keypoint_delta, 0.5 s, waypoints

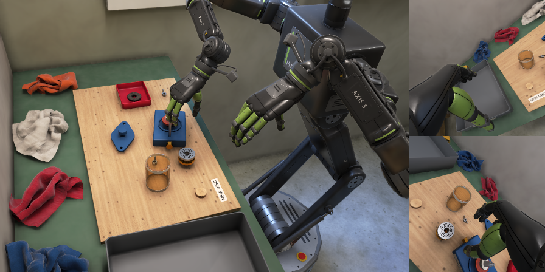R 7 748 905, -2 100 -2, -79 -3 -62, 62, tips 15 8 125, 23 85 125, 6 85 125, -10 40 66, -21 39 59. L 170 554 642, 0 100 0, 94 0 34, 96, tips 15 12 123, 21 -106 124, 4 -106 125, -13 -107 122, -28 -104 102. Base. Camera 926, 6 67 74, 100 -9 0

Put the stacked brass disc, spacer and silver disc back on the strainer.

R516592461498500497505501504t500500500i500500500m500500500l500500500 L500500500 B500500500
